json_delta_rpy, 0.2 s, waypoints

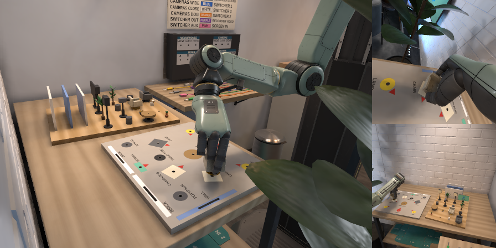R 561 -25 63, 0 1 -100, 56 83 1, 27, tips 20 24 148, 19 87 150, 8 54 76, -13 51 67. Base. Camera 963 347 397, -58 -71 -40, -79 62 5

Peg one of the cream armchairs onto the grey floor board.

{"arm": {"position": {"x": -0.1, "y": -1.5, "z": -5.7}, "rotation": {"roll": 0.2, "pitch": 0.1, "yaw": -0.8}, "grip": 0.11, "thumb": {"thumb_x": 1.0, "thumb_y": 16.5, "thumb_z": -3.3}, "index": {"index_x": 2.5, "index_y": -17.5, "index_z": -3.8}, "middle": {"middle_x": 0.0, "middle_y": -0.1, "middle_z": 0.3}, "ring": {"ring_x": 0.0, "ring_y": -0.4, "ring_z": 0.6}}}
